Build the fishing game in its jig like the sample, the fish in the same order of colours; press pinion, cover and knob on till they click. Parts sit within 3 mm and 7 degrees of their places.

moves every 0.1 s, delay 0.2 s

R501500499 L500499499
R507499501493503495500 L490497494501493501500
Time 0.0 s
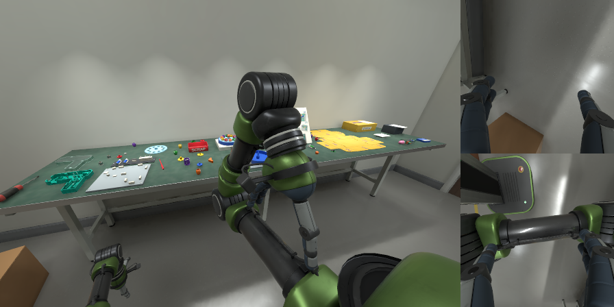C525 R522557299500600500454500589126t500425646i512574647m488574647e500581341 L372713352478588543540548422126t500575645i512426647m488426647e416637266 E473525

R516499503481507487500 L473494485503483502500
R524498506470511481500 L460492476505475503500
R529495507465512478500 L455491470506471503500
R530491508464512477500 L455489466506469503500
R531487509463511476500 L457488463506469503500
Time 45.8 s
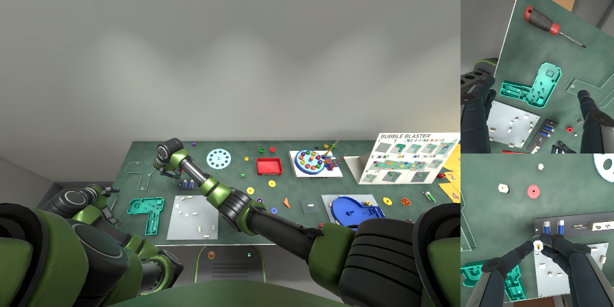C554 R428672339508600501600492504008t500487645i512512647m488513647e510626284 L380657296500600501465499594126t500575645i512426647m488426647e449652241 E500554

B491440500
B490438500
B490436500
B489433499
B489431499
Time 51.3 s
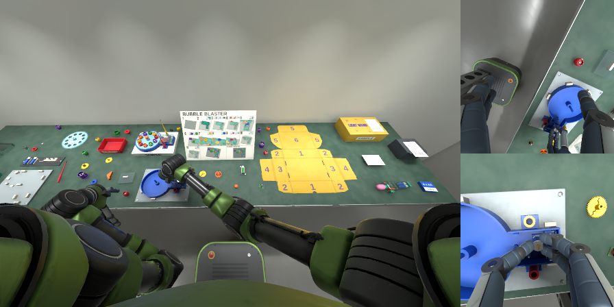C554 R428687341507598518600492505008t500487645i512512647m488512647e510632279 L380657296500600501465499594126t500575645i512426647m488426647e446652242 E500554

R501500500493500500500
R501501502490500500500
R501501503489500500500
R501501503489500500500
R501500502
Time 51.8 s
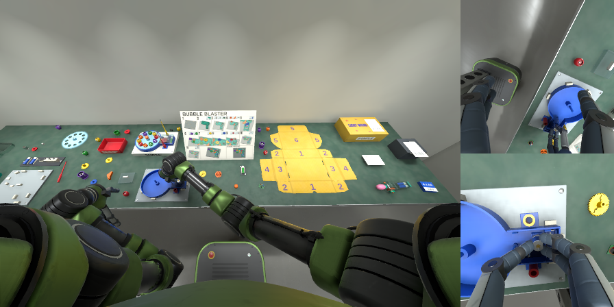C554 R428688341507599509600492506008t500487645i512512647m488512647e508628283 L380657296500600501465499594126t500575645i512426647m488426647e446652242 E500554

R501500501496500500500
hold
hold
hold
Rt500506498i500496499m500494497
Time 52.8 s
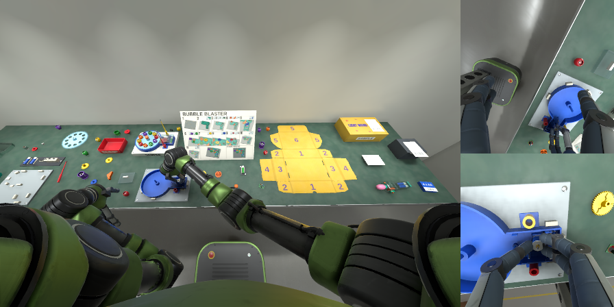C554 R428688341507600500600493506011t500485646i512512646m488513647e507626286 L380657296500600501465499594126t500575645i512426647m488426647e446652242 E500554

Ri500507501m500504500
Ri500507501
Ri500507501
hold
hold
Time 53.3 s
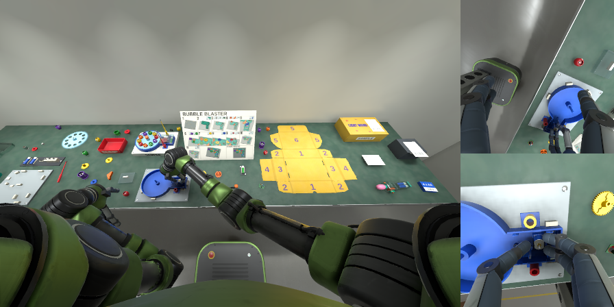C554 R428688341507600500600493506020t500481646i512518646m488517647e507626286 L380657296500600501465499594126t500575645i512426647m488426647e446652242 E500554

Rm500502500
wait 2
R501490499t500496500i500506501m500506500
R502480499i500507501m500506500
R505468500i500506500m500503500
R511463501i500499499
R526467505m500499500
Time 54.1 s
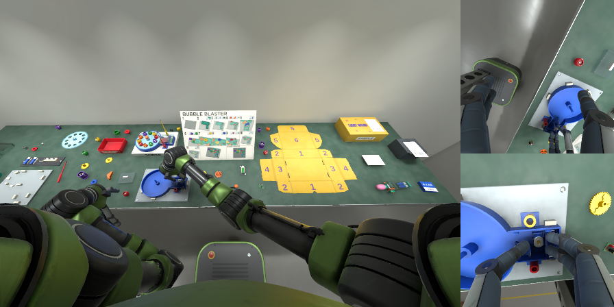C554 R428684341507600500600493506029t500478646i512525647m488523647e507626285 L380657296500600501465499594126t500575645i512426647m488426647e446652242 E500554

R542476509i500497500
R555488513500501500500i500498500
R561496514
R562500514500501500500
R562501513
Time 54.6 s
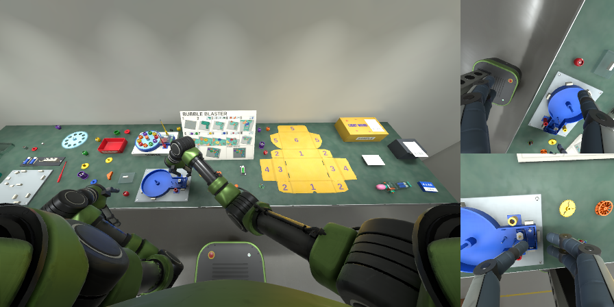C554 R443674345507600501600493506028t500477646i512523647m488522646e518633284 L380657296500600501465499594126t500575645i512426647m488426647e446652242 E500554

R562501513
R562501513500501500500
R562501514
R562501514
R561501514
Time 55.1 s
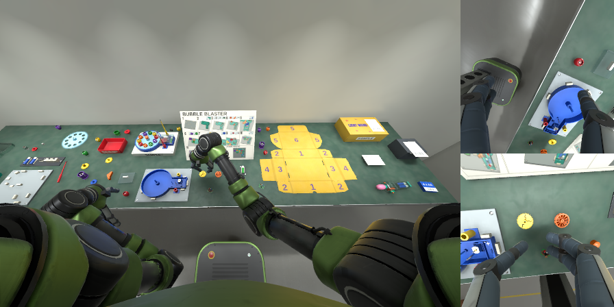C554 R470674352506600501600494505028t500477646i512522647m488522646e531640282 L380657296500600501465499594126t500575645i512426647m488426647e446652242 E500554

R562501514500501500500
R562501514
R562502513
R559501513500500500500
R555501512
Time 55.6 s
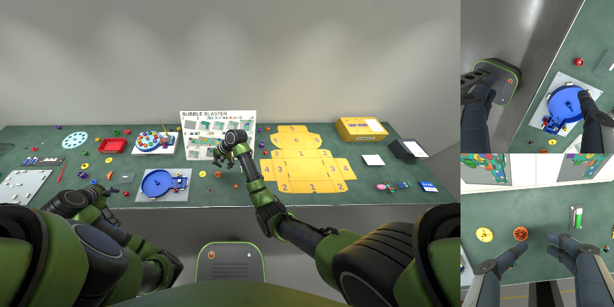C554 R496675359505600501600495503028t500477646i512522647m488522646e542642282 L380657296500600501465499594126t500575645i512426647m488426647e446652242 E500554

R544501510
R533500507500500500500
R519500503
hold
hold
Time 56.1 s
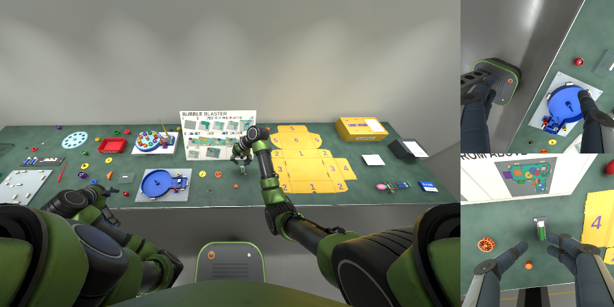C554 R516675364505600501600495503028t500477646i512522647m488522646e548643283 L380657296500600501465499594126t500575645i512426647m488426647e445652242 E500554

hold
R501513498499501500500
R501526497
R502534496
R502534497
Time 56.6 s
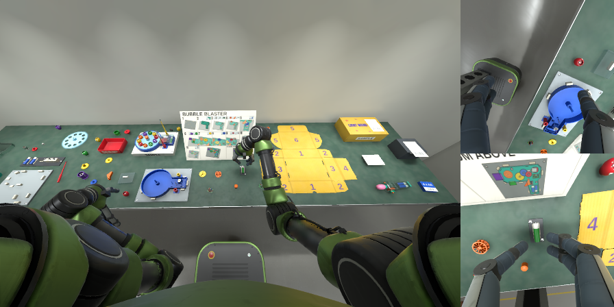C554 R518680363505600499600495503028t500477646i512522647m488522646e548643282 L380657296500600501465499594126t500575645i512426647m488426647e446652242 E500554

R502530498
R501526498
R501517499
hold
hold
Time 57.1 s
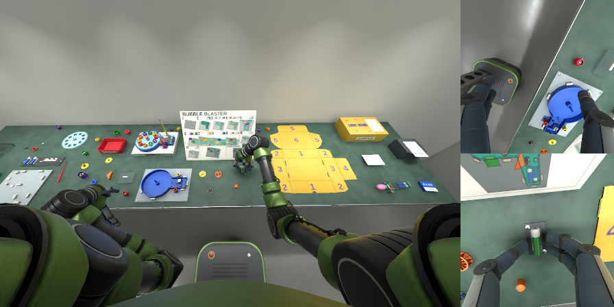C554 R518692363505600499600495503028t500477646i512522647m488522646e549644279 L380657296500600501465499594126t500575645i512426647m488426647e446652242 E500554

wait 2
Rt500506500i500495500m500495500
hold
Rt500506500i500495500m500495500
Rt500506500i500495500m500495500
Rt500501499i500495500m500495500
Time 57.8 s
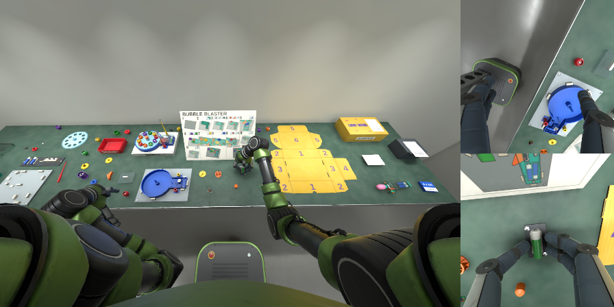C554 R518693363505600499600495503019t500482646i512519647m488518647e549644279 L380657296500600501465499594126t500575645i512426647m488426647e446652242 E500554

Rt500501499i500495500m500495500
Ri500495500m500495500
Ri500495500m500495500
Rt500503499i500499499m500499499
Rt500505498i500497498m500497498
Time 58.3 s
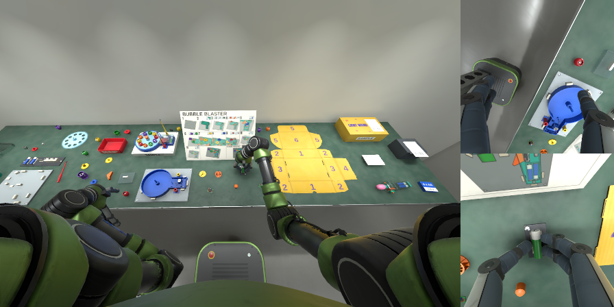C554 R518693363505600499600495503012t500483646i512513647m488512647e549644279 L380657296500600501465499594126t500575645i512426647m488426647e446652242 E500554

Rt500506498
Ri500496499m500496499
hold
R500499499t500504499
hold
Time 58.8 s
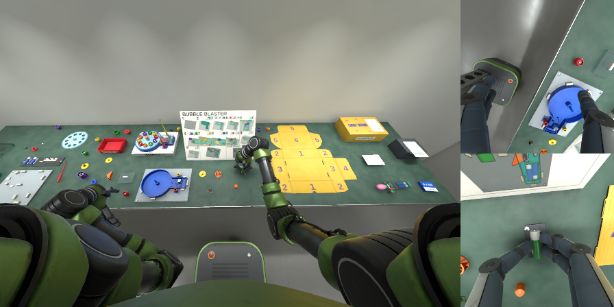C554 R518693363505600499600495503009t500485645i512512646m488512646e549644279 L380657296500600501465499594126t500575645i512426647m488426647e446652242 E500554

hold
hold
R500489499
R498477499
R488466496
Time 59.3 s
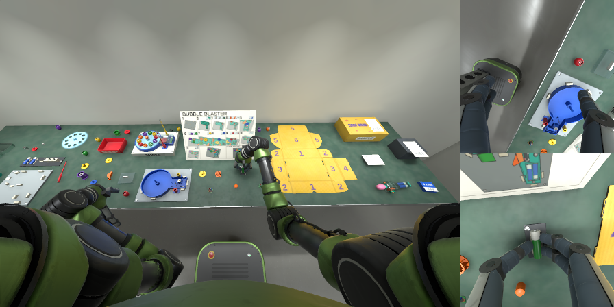C554 R518692363505600499600495503009t500485645i512512647m488512647e549644279 L380657296500600501465499594126t500575645i512426647m488426647e445652242 E500554

R475462493
R459470488
R449480485
R442489483
R440491484
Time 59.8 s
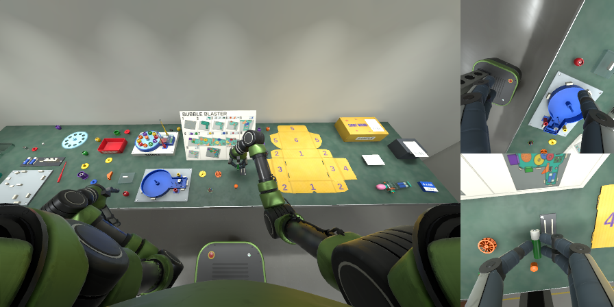C554 R506679360505600500600495503009t500485645i512512647m488512647e545644280 L380657296500600501465499594126t500575645i512426647m488426647e445652242 E500554

R440493484
R440495483
R440497483
R440498483
R440499483
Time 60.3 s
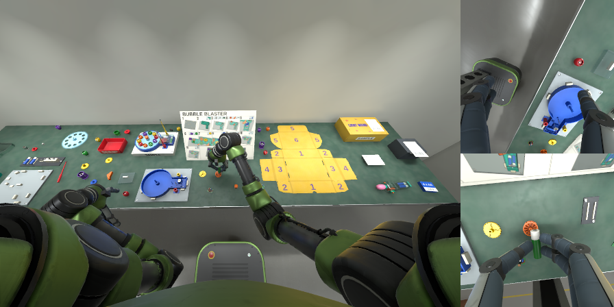C554 R479677352506600499600494503009t500485645i512512647m488512647e535642280 L380657296500600501465499594126t500575645i512426647m488426647e446652242 E500554

R440501483
R440502483
R440503483
R443503483
R447503485
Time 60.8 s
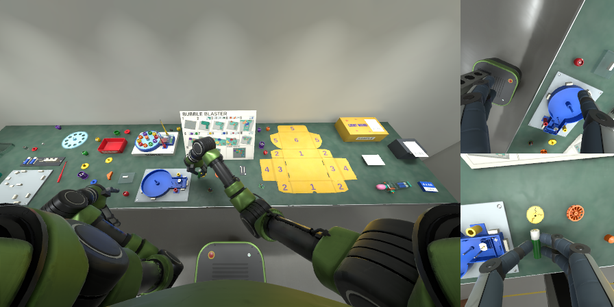C554 R452677345506600499600494503009t500485645i512512647m488512647e522637282 L380657296500600501465499594126t500575645i512426647m488426647e446652242 E500554

R457502488
R469501491
R483500494
hold
hold
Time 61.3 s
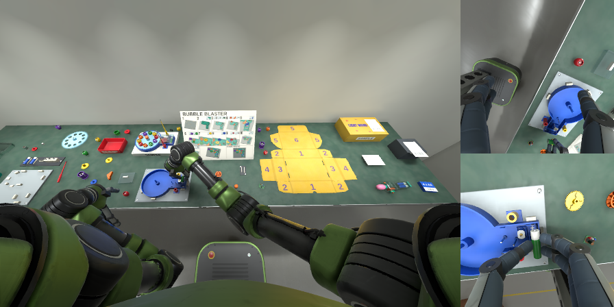C554 R435679340506600499600494503009t500485645i512512647m488512647e513631283 L380657296500600501465499594126t500575645i512426647m488426647e446652242 E500554

hold
R502508499
R503515498
R503519498
R502516499
R501512499
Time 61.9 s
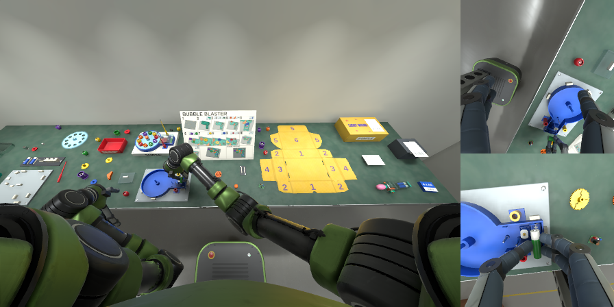C554 R435682340505600499600495503009t500485645i512512647m488512647e513632282 L380657296500600501465499594126t500575645i512426647m488426647e446652242 E500554

R501509499
R501505499
hold
R501501499
hold
